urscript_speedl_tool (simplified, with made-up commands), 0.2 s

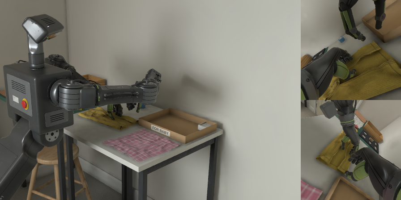R -75 669 1886, -3 100 0, -78 -3 62, 36, tips 15 22 125, 21 73 126, 4 73 125, -12 73 122, -28 75 110. L -177 734 1935, 15 99 8, -62 15 -77, 37, tips 15 -28 124, 21 -80 126, 4 -80 125, -12 -81 122, -27 -83 109. Base. Camera 753, 1 31 95, 100 -2 0

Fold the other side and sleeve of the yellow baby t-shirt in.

right: speedl(in_tool([0.000, 0.000, 0.000, 0.00, 0.00, 0.00]), a=5)
right: rq_move(159)
right: set_thumb([0.000, 0.000, 0.000])
right: set_index([0.000, 0.000, 0.000])
right: set_middle([0.000, 0.000, 0.000])
right: set_ring([0.000, 0.000, 0.000])
right: set_little([0.000, 0.000, 0.000])
left: speedl(in_tool([0.001, -0.001, -0.010, 0.00, 0.00, 0.00]), a=5)
left: rq_move(155)
left: set_thumb([0.000, 0.000, 0.000])
left: set_index([0.000, 0.000, 0.000])
left: set_middle([0.000, 0.000, 0.000])
left: set_ring([0.000, 0.000, 0.000])
left: set_little([0.000, 0.000, 0.000])
set_base([0.000, 0.000, 0.00])
